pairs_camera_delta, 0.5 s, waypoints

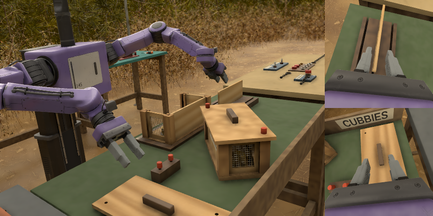R -83 138 815, 63 73 -26, -63 29 -72, 46. L 300 -143 1488, 51 45 73, 77 14 -62, 36. Base. Camera 528, -8 -95 -31

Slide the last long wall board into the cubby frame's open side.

R: position x=+0 y=+0 z=+0 rotation rx=+0.0 ry=+0.1 rz=+0.0 | L: position x=+78 y=-22 z=+94 rotation rx=+0.1 ry=+0.1 rz=-0.2 | base forward=+0 left=+0 turn_left=+0.0
